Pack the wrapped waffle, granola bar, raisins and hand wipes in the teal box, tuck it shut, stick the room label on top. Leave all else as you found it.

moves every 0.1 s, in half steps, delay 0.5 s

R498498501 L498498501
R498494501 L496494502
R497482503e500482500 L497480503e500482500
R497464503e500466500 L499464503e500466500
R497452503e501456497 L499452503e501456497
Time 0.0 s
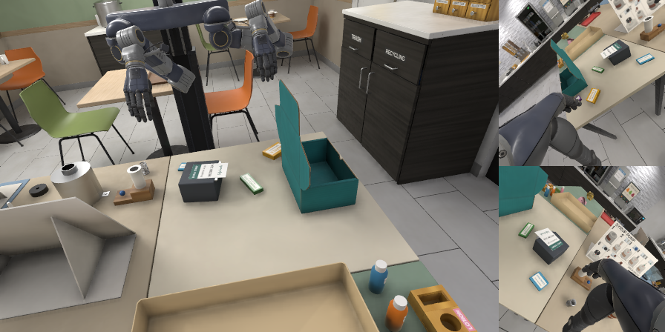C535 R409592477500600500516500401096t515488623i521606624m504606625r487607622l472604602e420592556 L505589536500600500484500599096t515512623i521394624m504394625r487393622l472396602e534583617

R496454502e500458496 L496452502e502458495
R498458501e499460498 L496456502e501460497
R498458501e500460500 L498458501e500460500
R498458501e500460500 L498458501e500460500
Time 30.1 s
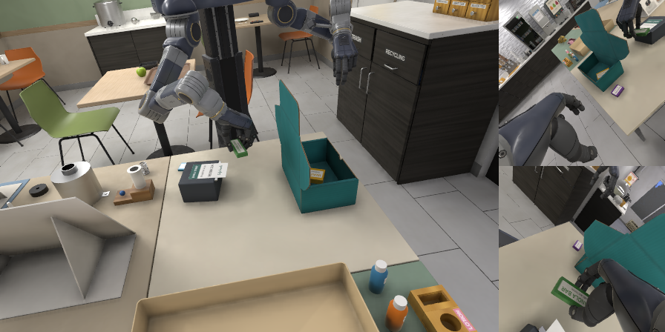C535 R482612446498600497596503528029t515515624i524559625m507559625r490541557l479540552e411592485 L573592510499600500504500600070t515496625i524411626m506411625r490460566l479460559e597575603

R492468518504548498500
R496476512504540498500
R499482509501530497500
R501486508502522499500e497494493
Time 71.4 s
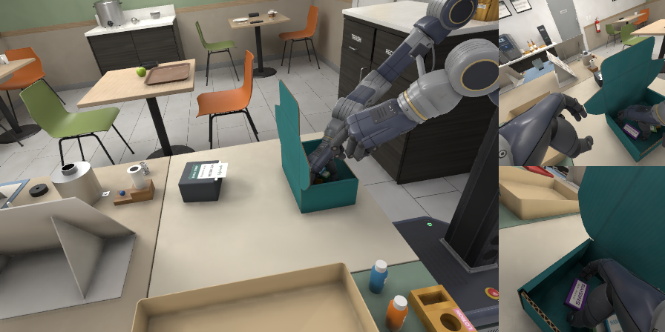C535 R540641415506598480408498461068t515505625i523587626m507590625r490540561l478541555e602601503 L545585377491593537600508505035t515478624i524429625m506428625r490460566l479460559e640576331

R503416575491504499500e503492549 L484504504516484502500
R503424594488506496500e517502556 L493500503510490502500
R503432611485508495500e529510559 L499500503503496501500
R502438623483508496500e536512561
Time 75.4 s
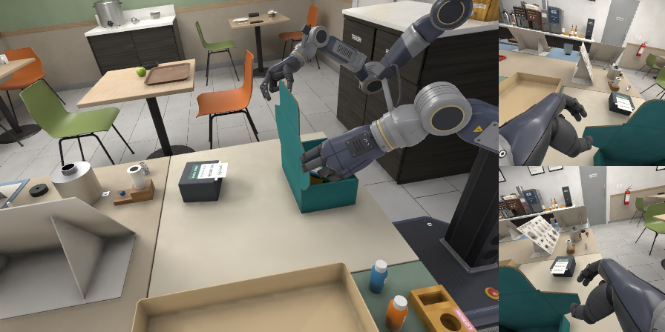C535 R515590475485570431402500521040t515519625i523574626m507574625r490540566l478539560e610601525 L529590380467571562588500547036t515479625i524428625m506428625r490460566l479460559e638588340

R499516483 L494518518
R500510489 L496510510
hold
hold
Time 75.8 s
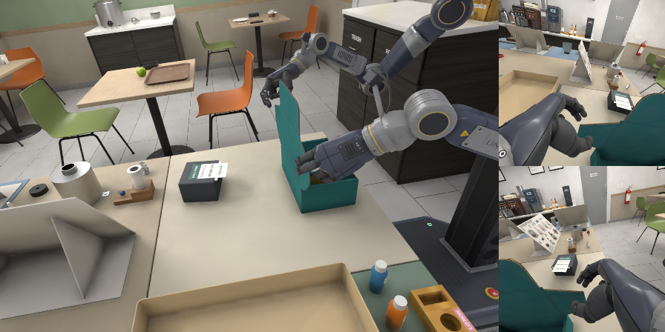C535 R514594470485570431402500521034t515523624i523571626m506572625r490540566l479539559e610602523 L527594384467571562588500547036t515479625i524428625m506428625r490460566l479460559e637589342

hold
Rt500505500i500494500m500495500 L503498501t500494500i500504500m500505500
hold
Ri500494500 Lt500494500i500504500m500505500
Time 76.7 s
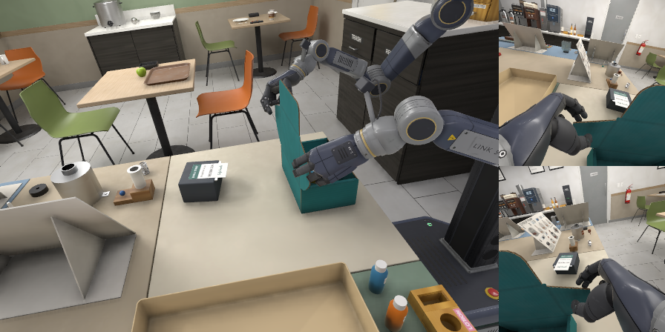C535 R514598467485570431402500521027t515525624i524567626m506568625r490540566l479539560e611603521 L525598387467571562588500547027t515474625i524431625m506432625r490460566l479460559e636591344

Rt500504500i500494499m500495500 Lt500495500i500504500m500506500
Rt500504500i500493499m500495500 Lt500495500i500504500m500506500
Rt500504500i500495500m500495500 Lt500495500i500504500m500506500
Rt500504500m500495500 Lt500499499i500505500m500501499
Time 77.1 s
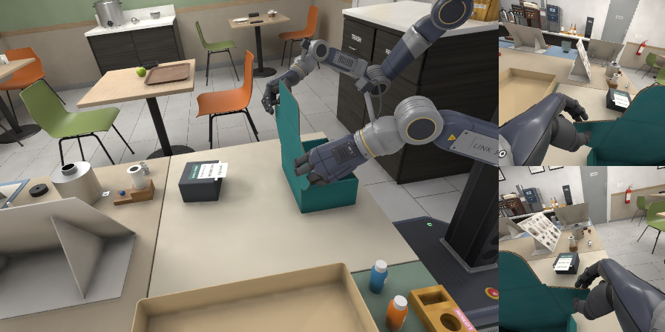C535 R514598467485570431402500521017t515530624i524560626m506563625r490540566l479539560e611603521 L525598387467571562588500547016t515468625i524436625m506438626r490460566l479460559e636591344

Rt499504500m500495500 Li500505500
Rt500503499i499497499m500498499 Li500505500
Rt501511496i498494498m499495497r500501498l500501498 Lt500499500i500505500
Rt502519493i497491496m499492495r500500497l500500497 Lt501492498i499502499m500504498
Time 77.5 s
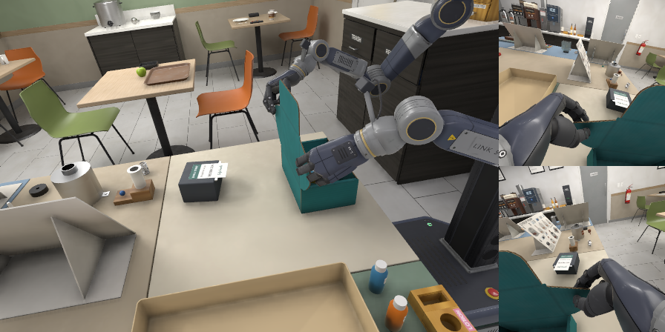C535 R514598467485570431402500521005t515534624i524552625m506556625r490540566l479539560e611603521 L525597387467571562588500547005t515463625i524441625m506444626r490460566l479460559e636591344

Rt502521492i497490496m499491495r500500497 Lt502484495i498505497m499508497r500500497l500500498
Rt503521492i498489496m499490495r500500497l501500497 Lt502479491i498507496m499511495
R505498502499504498500r500500497 L507498501501496497500r500500497l501500497
R512498502498514496500i497489495r500500497l501501498 L512498504502488495500i498508496m499511494r500500497e502500499
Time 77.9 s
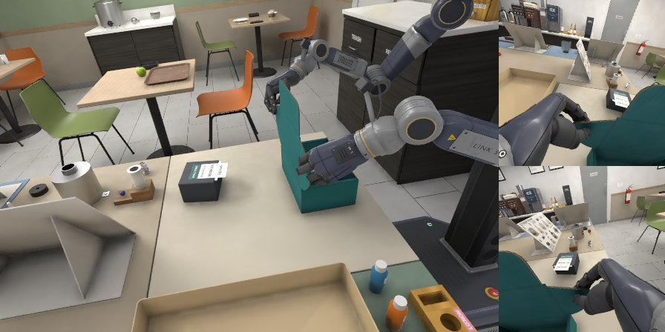C535 R514598467485570431402500521001t515536625i523550626m507554626r490540566l479539560e611603521 L525598387467571562588500547003t515463624i524447626m506444625r490460566l479460559e636591344

R523498499499524492500r500500497l500500498 L520498507504476494500t503482493r500500497l501500498e502508506
R533498495497532488500 L530498514505466491500i498508497r500500497l500500498e502516514
R537500491495540487500i498491496r500501497l500500498 L534498520508460488500r500500497l500500498
R539500484495546487500 L533498527511456489500
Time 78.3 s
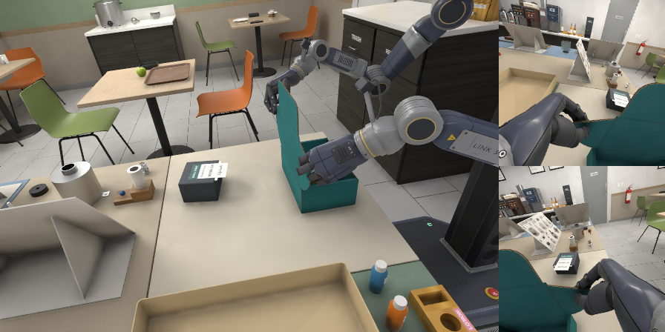C535 R514598467485570431402500521000t515538624i524549625m506553625r490540562l479539556e611603521 L525598387467571562588500547000t515460624i523448625m506445625r490460563l479460557e636591344

R540500477492548486500 L532500534512454488500i499507497m500512494r500499497l500499498
R539500469489548485500m499489494r499501499l500501499 L528500540515452489500
R533500465488546488500 L523500545516452491500e456502540
R529500460487546490500 L517500545515452494500i498509496m499510496r499499499l500499499e452498542
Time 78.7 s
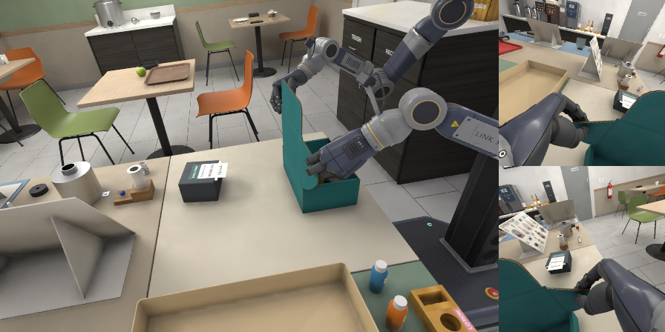C535 R517598467478570433407506537000t514538624i523548625m506553625r490540559l479540554e613605519 L528598388460571558579494561000t514460623i522449624m506444625r490460561l479460555e637593346

R526502459485546491500t504520492i495489495m500492496r500501499l500501499 L513502547516454496500e450496547
R522504460485544491500 L512504545516456498500e453496548
R524508464486536493500 L515510541514464496500t502480491m500508496r500498499
R529516471489526494500 L520516537512474497500
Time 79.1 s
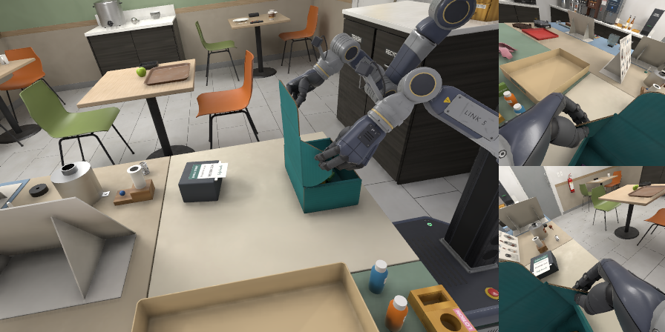C535 R525597463460570441431519570000t515538624i525549625m505552624r490541557l479540552e614608512 L535597393445570546548481586000t515460624i524448625m506446624r491459557l479459552e633597353

R533526480491516495500 L528526532510486498500
R538536488494506496500 L534536525507496497500
R540546492496498495500e539522510 L537546521507502495500t502480492i497508497m498511495
R537552495497494493500 L536552518507506495500
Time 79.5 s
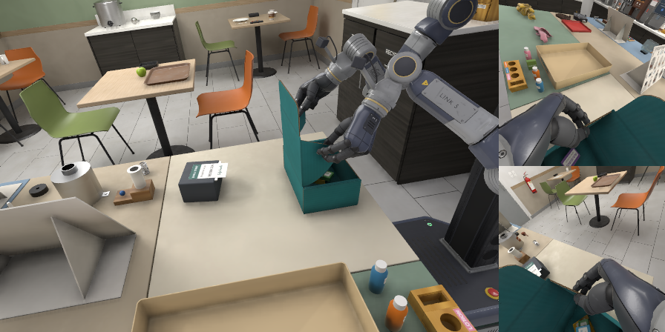C535 R530598457444567450460530586000t515537624i524550626m506553624r490542556l478542551e610607503 L538597401433567532515470594000t515461624i524448625m506446625r490459556l478459551e623596362

R532556498497494493500 L530556516t503480492i497510496
R526552496 L524552512502506495500e542524502
R522544495t505521491i495486494m500491496r500501499 L521544509e535518501
R517536495498494496500 L516536508503506497500e529514501
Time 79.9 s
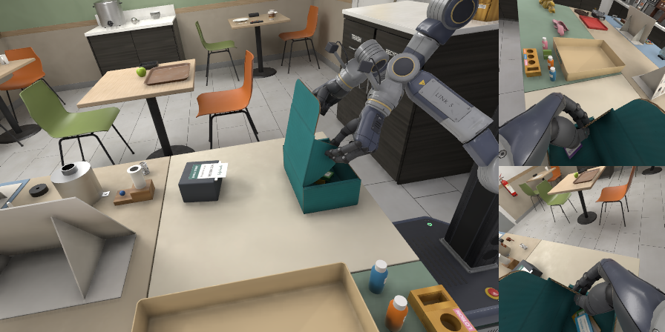C535 R537602455439565454471536589000t514537624i525551626m506553625r490542556l478542551e613609499 L544602404429565527504465594000t515461624i524447625m508445625r490457556l478458551e623600368

R513524495 L510524509
R507510497498496496500 L505512507
Lm499509496
hold
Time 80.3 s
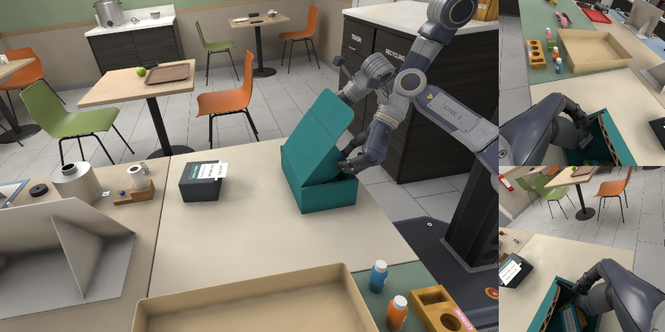C535 R543611455441565453471537588000t514537624i525551626m506553625r490542556l478542551e623614502 L550611406431566529504463593000t514461624i523446625m507446625r490457556l478458551e633606369

R503502497
Rt503511497i498492497m499496498 Lt502489497i499505498m500504498
Rt501500500i500499500m500499500 Lt500499500i500501500m500500499
Rt500499500i500502500m500502500 Lt500501500i500498500m500498500
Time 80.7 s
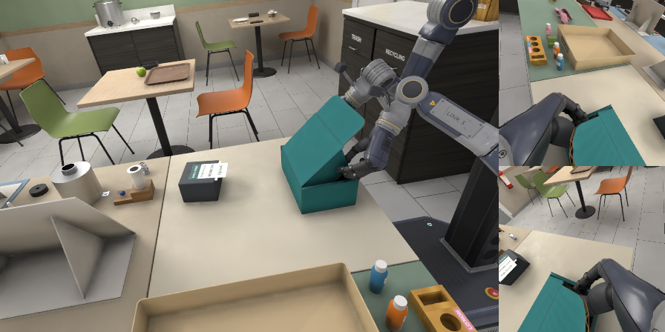C535 R545616455442566452471538588000t515537624i523552626m507553625r490543556l478542551e628615502 L551616406431566530505463593000t514461624i523446625m507446625r490457556l478458551e637608369

Rt500498500i500504501m500503500 Lt500503500i500497500m500497500
Rt500497500i500504500m500504500 Lt500504499i500497499m500496500
Rt500492500i501514500m500509500r500499502l500499501 L501500502502500499500t500508500i500492500m500491500r500501502l500501502
Rt500483499i500521497m500516500r500498506l501497503 Lt500516500i500485499m500483500r500503503l500501504
Rt500488500i500520496r500499504l501498505 Lt500522500i500477499m500480500r500502506l500501503
Rt500495500i499517495r500497504 Lt501526500i499469498m500478501r500501503l501501505
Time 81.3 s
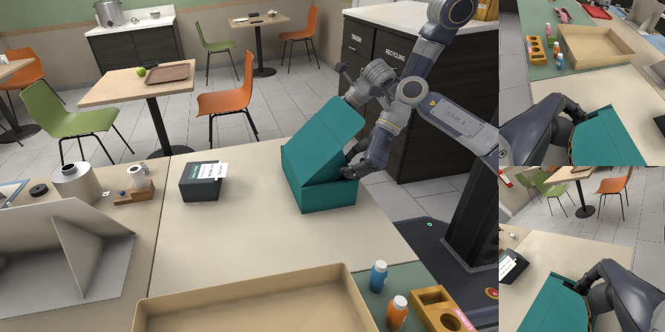C535 R545616455442566452470538587003t515535624i524553627m507553626r490543556l478542551e628615502 L552616406432566531505463593003t514463624i524445626m507445625r490457556l478458551e637608369

Ri500503500r500499505l500500502 Lt501527500i498463496m500474500r500500502
Ri500496502l500501503 Lt501521500i499477500m500474500r500500502l501501504
Ri501493502m499500500 Lt500514500i500492502l500500502
Rr500500502l500500503 Lt500507499i501504503r500500502
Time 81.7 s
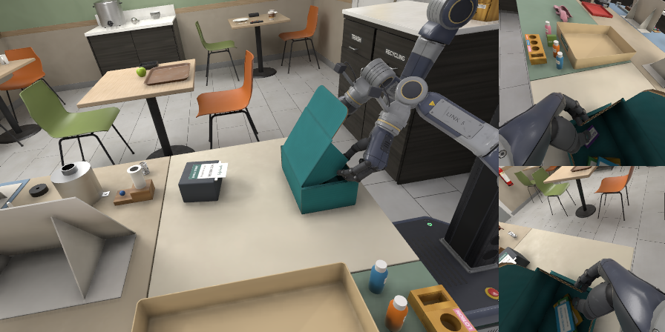C535 R545616455443566451470539587022t515527624i524565627m507563625r490542558l478540552e628615502 L552616407432566532505462592021t514471624i524435625m507435625r490458558l478459553e637608369

Ri500498500r500500501 Lt500503499i501502501r500500502l500500501
Lr500500502
Lr500500502
hold
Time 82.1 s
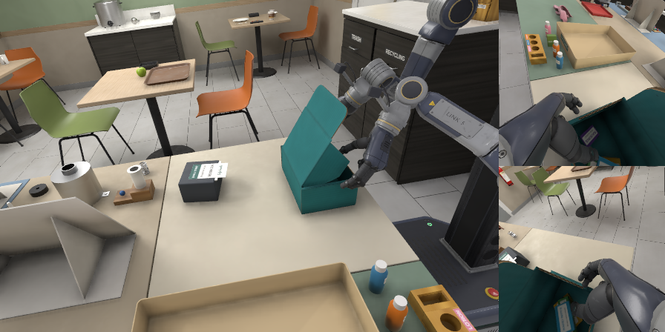C535 R545617455443566451470539587037t515522624i523576624m507571625r490540564l479539556e628615502 L552617407432566532505462592089t515503625i522394623m507404626r490460562l479461558e637608369

L502498499
R501498502 L504496498
R501496502
R503496503 L504496500
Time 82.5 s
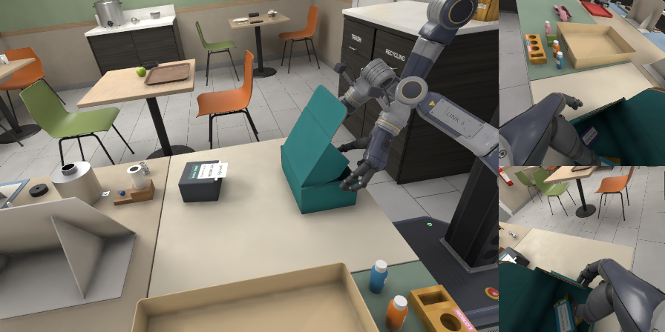C535 R545616455443566451470539587035t515522624i524572625m506572625r490540566l478539559e628615502 L552616407432566532505462592096t515510624i524396625m507396625r490460564l478461560e637608369

R508496503 L509496501
R512496504 L515496500
R519494505 L523494499
R526492511500498500500 L530492494500504500500
R530490520500494500500 L536490487500510500500
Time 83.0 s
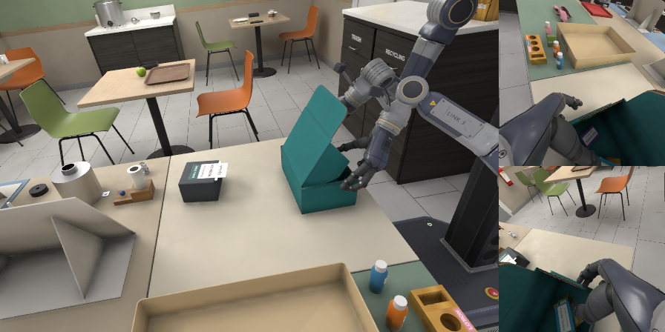C535 R545616455443566451470539587035t515522624i524572625m506572625r490540566l478539559e628615502 L552616407432566532505462592096t515510623i524395625m507396625r490460566l479461560e637608369

R530482524501488502500 L537486480500518500500e547512487
R530470526504482505500 L534484473500526500500
R525454524510478509500 L525482466500534500500
R517438519516474513500 L515482459500544500500
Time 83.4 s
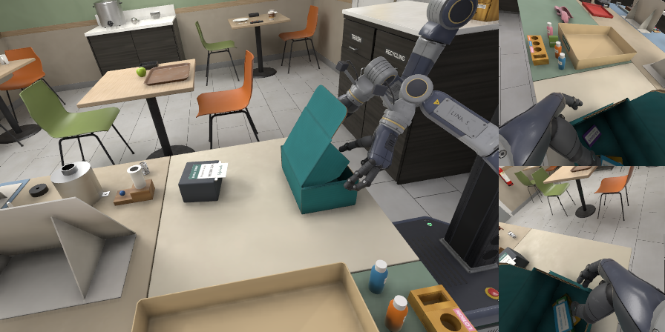C535 R547615456443566451470539587035t515522624i524572625m506572625r490540566l478539559e629616502 L555615406432566532505462592096t515510623i524395625m507396625r490460566l479461560e639609369

R507422512522470517500 L503482455498552501500e541488463
R500406506526468522500 L492482456498556501500e520474444
R494392496529468527500e419474519 L483482464496556502500e502466436
R492382486533468532500e398460516 L476478478495554504500
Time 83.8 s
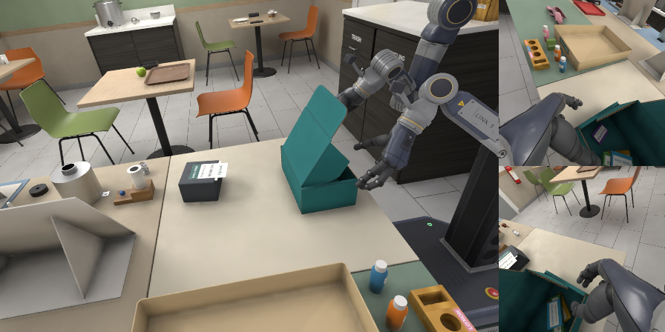C535 R554611460447566447462537585035t515522624i524572625m506572625r490540566l478539559e637618503 L562613402437566540517461591096t515510623i524395625m507396625r490460566l479461560e650612367

R493380477535470533500e393448508 L469478489492554508500
R495386472534472534500e399442503 L464480496489554509500
R498404464531474533500 L458484498486552512500
R500428454530478531500 L453488502483550516500
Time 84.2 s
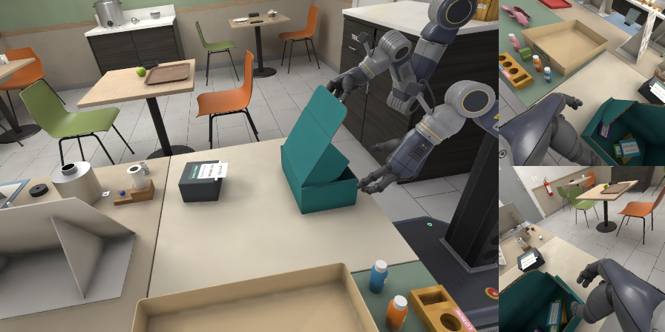C535 R556595463450568446440518578035t515522624i524572625m506572625r490540566l478539559e632616505 L564609394456567560549462578096t515510623i524395625m507395625r490460566l479461560e659610360

R504456446529478527500 L453494502481550517500
R506482441526478526500 L451502497481550517500
R507504439525478524500e504502509 L448510496481552517500
R510526435527478523500e513510516 L450514499481554517500
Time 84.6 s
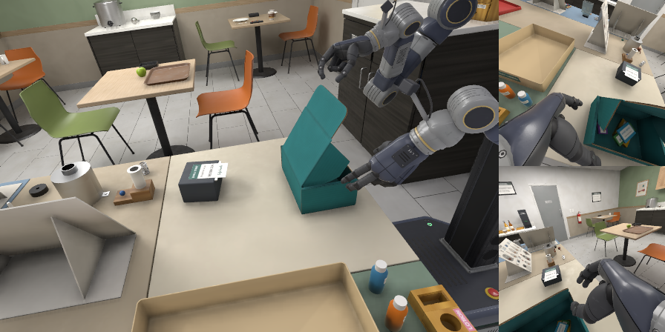C535 R553569459445569452424483562035t515522624i524572625m506572625r490540566l478539559e609605507 L557605391480569569579469553096t515510623i524395625m507395625r490460566l479461560e654601347

R511538439528478525500 L450516506481554517500
R510538446530476524500 L452518514481554517500
R508532458529476523500 L455520521482554514500
R507526469526480522500 L460522528484552513500
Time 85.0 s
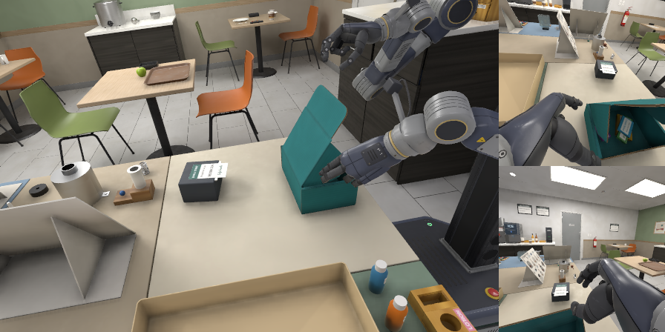C535 R553559447439567458421454541035t515522624i524572625m506572625r490540566l478539559e601599506 L547604390498577564596484522096t515510623i524395625m507395625r490460566l479461560e643592342

R506520478520484518500e508498529 L463518531486548512500
R505514485516486513500 L470516528487540510500
R502508490510490509500 L477512523490532508500
L484510520494526507500
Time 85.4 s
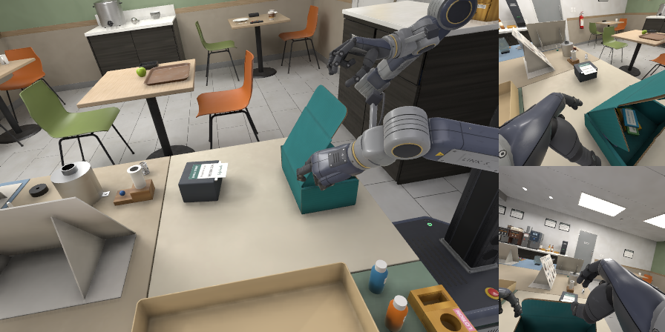C535 R555565434434564462427434515035t515522624i524572625m506572625r490540566l478539559e604602510 L536608390512586550598496482096t515510623i524395625m507395625r490460566l479461560e629584343

R504500498501498502500 L490506513495516504500
L496502506
hold
hold
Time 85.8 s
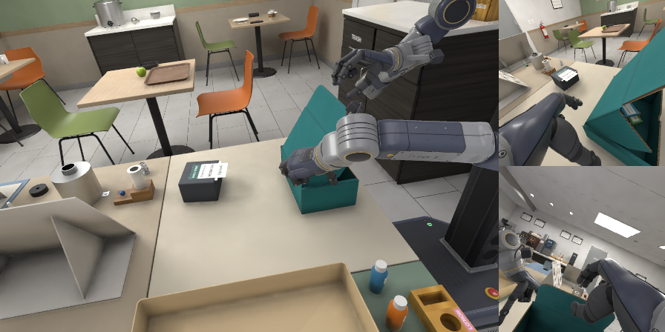C535 R555570428430562464436424494035t515522624i524572625m506572625r490540566l478539559e606602515 L528613395521591535586500449096t515510623i524395625m507395625r490460566l479461560e614577351

hold
R500500500499500498500 L505508502
R497504499501500497500 L506518504
R493508499501500497500 L509526505
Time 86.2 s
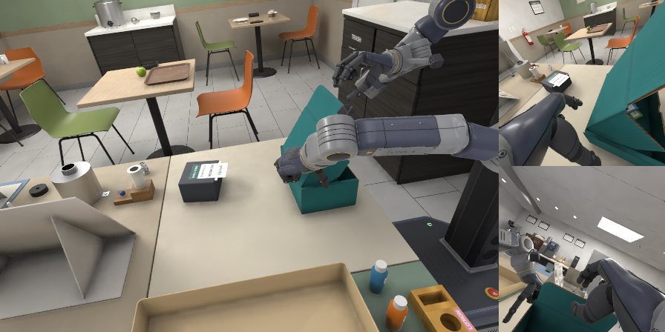C535 R555571427430561463438422491035t515522624i524572625m506572625r490540566l478539559e607602516 L525614398522593529578500438096t515510623i524395625m507395625r490460566l479461560e609574356

R490510496501500497500 L509530507
R486514493500502496500 L510532509499502503500e506512500
R483518490 L511528511
R480520489 L512520508500500500500
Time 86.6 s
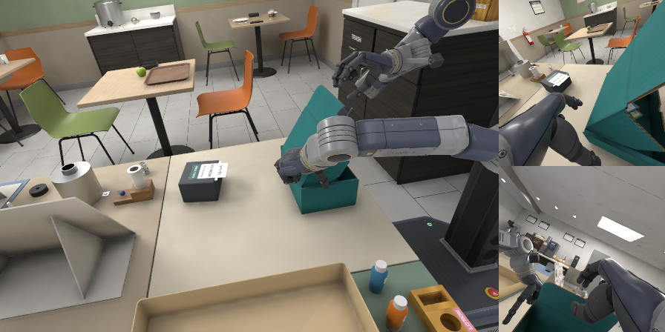C535 R555571427430561463437423491035t515522624i524572625m506572625r490540566l478539559e607602516 L525616398522593529579500438096t515510623i524395625m507395625r490460566l479461560e609574356

R480520489 L512512508
R485516491 L509506507
R491512495 L509502505
R495506498 L505502502
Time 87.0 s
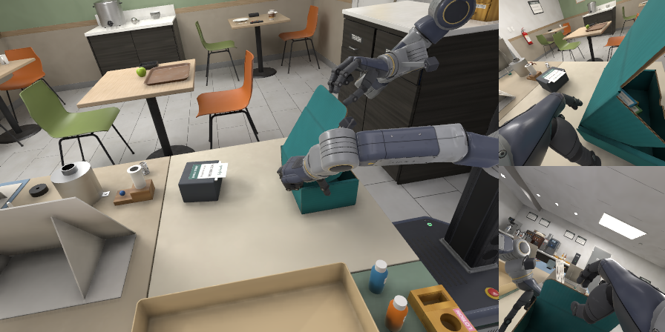C535 R553574426432563464435425491035t515522624i524572625m506572625r490540566l478539559e606601515 L527622399522593528578501438096t515510623i524395625m507395625r490460566l479461560e611577357

L503500501
R503498501
hold
hold
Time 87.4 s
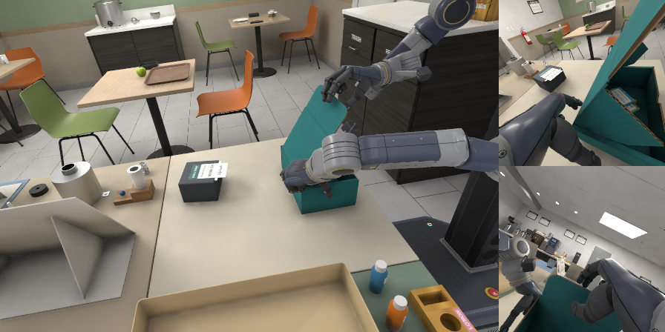C535 R548578423432564464435425491035t515522624i524572625m506572625r490540566l478539559e606602514 L529625401522593528578501438096t515510623i524395625m507395625r490460566l479461560e612580356

hold
Rt500504500i500496500m500495500
hold
Rt500504500i500496500m500495500
Rt500504500i500496500m500495500
Rt500504500i500496500m500495500
Rt500504500i500496500m500495500
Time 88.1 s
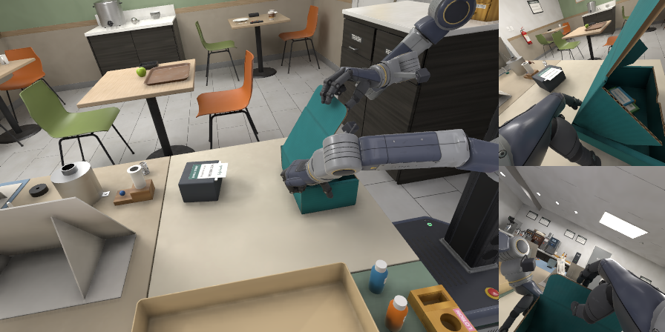C535 R547579423432564464435425491034t515522624i524572625m506571625r490540566l478539559e606602514 L529626401522593528578501438096t515510623i524395625m507395625r490460566l479461560e613580356

Rt500504500i500496500m500495500
Rt500504500i500496500m500495500
Rt500504500i500496500m500495500
Rt500504500i500496500m500495500
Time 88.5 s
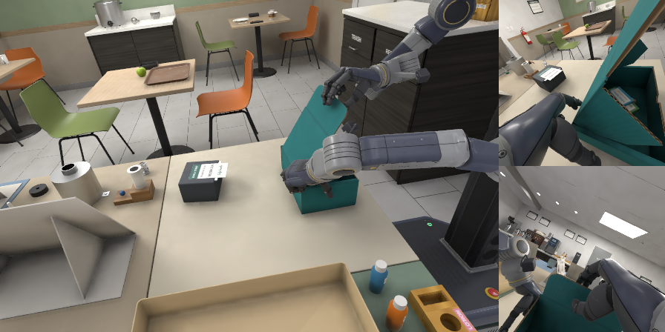C535 R547579423432564464435425491023t515527624i524566625m506564625r490540566l478539559e606602514 L529626401522593528578501438096t515510623i524395625m507395625r490460566l479461560e613580356

Rt500504500i500496500m500495500
Rt500504500i500496500m500495500
Rt500504500i500495500m500496500
Rt500504500i500495500m500499499
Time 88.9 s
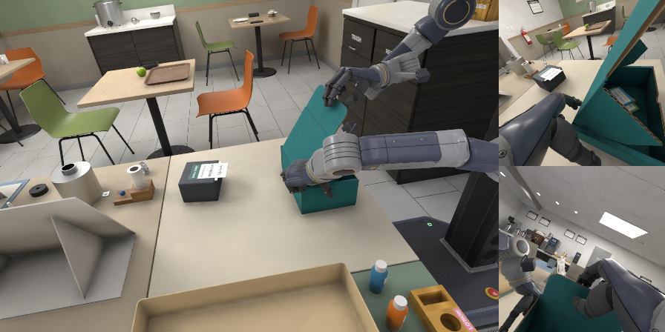C535 R547579423432564464435425491012t515532624i524561625m506558625r490540566l478539559e606602514 L529626401522593528578501438096t515510623i524395625m507395625r490460566l479461560e613580356

R503500501500500504500t499500500i500495500m500500499
R505502502498500512500t500504498i499499499m500496498
R508506503498500520500t501510497i499497498m500493498r500501498l501500498e526514515
R510510504495500530500t501515495i498495497m499492497r500500497
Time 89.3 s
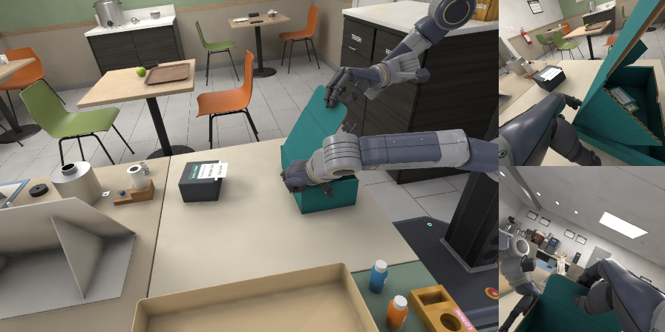C535 R547579423432564464435425491003t515537624i524556625m506553626r490540566l478539559e606602514 L529626401522593528578501438096t515510623i524395625m507395625r490460566l479461560e613580356

R513512505494500537500t501514495i499494497m499492496r500500497l501501497e547522519
R515516505494500542500i498493497r500500497e541518520
R516518502494500542500m500491495r500500497l500500498e527508517
R516522502494500542500r500500497l500500498e508498514
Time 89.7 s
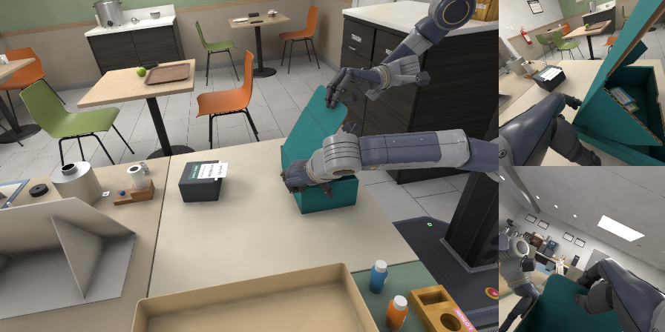C535 R548579423428559464439421492001t515537624i524554626m506552625r490540566l478539559e608603515 L529626401522593528578501438096t515510623i524395625m507395625r490460566l479461560e613580356

R513526501494500544500
R512528502495500545500i499491497m498492496r500500497l500501498
R509528501494500542500 Li500501500
R504528500494500537500
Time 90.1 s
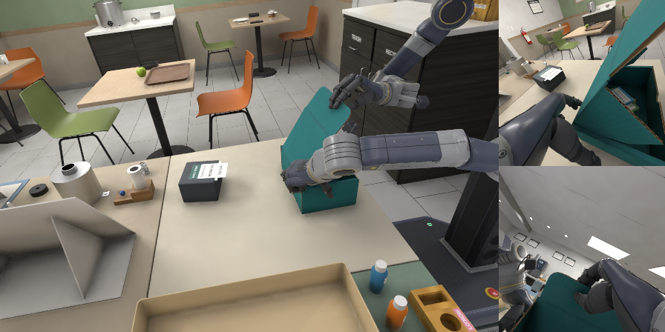C535 R550581424414535462464407495000t516539624i523555625m506552626r490540562l479540556e617608519 L529626401522593528578501438096t515510623i524395625m507395625r490460566l479461560e613580356

R503528501495500530500t500512496r500501498l500501498 Li501502501
R501528502498500520500
R496530502497500514500 Li502503501
R494530500499502509500m500490495r499501499 Li502504501
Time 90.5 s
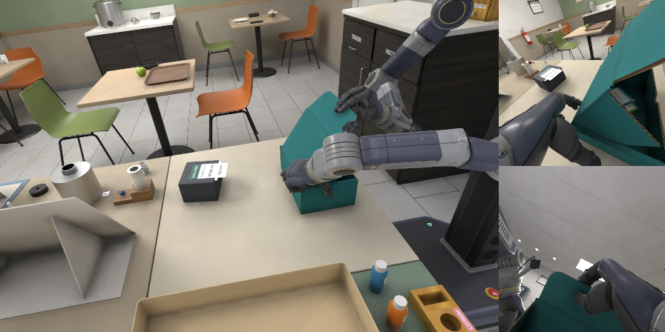C535 R553585424408504461496400499000t516539624i524556626m506552626r490540559l479541553e617606522 L529626401522593528578501438096t515510623i523395624m507395625r490460566l479461560e613580356

R489530500500502504500
R487528501 Li502505502
R487526499r500502500
R485524500 Li502506502
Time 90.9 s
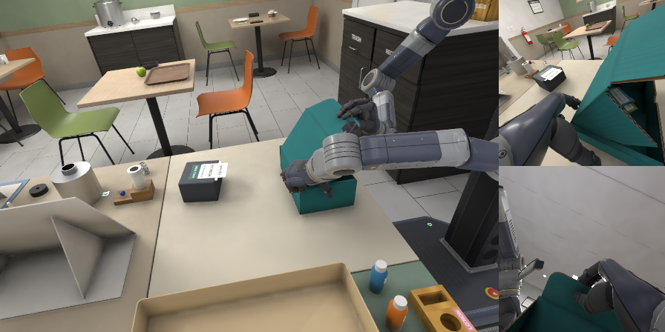C535 R555590424409485460515401502000t516541623i524555625m505553626r491541557l478542551e613605518 L529626401522593528578501438096t515510623i523394624m507395625r490460566l479461560e613580356

R487522499 Li502506502
R489516500i499496498m499490495
R492510501
R492506501 Li502506502
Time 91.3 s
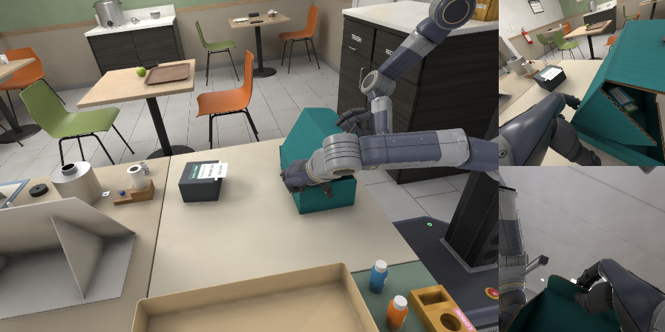C535 R553596424410481460519402503000t515540624i524553625m506553626r490542556l478542551e612606515 L529626401522593528579501438096t515510623i523394624m507395625r490460566l479461560e612580356

hold
hold
Rt501510497i499497499m500491496 Li502507502
R496502502t500503499i500499500m500497499
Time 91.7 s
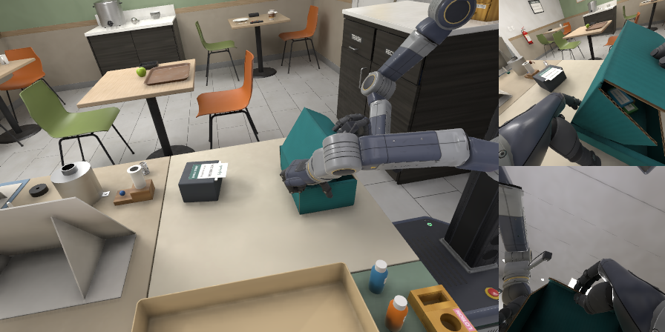C535 R552600424410481461520402503000t515539624i524552624m506554626r490543556l478542551e611606512 L528626401522593529579501438096t515510623i523395624m507395625r490460566l479461560e613580356

Rt500499500i500501500m500501500 Li503507502
Rt500498500i500502500m499502500
Rt500497500i500503500m499503500
Rt500495500i500504500m500503500
Rt500488500i500513500m500513499r500498503l501498502 Li501505501
Rt500481500i500518499m500520498r500499503l500499503 Li501504501
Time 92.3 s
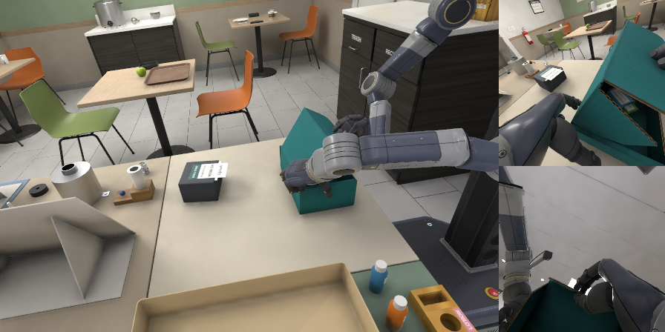C535 R552600424410481461520402503000t515538624i524553625m507555626r490543556l478542551e611606512 L528626401522593529579501438096t515510623i523396625m507395625r490460566l479461560e612580356

Ri499522499m500520497r500498506l500498506
Ri498519498m500516497r500499504
Ri499505500m500503500l500500503 Li500504501
Ri500496501m500496501r500500503l501500502
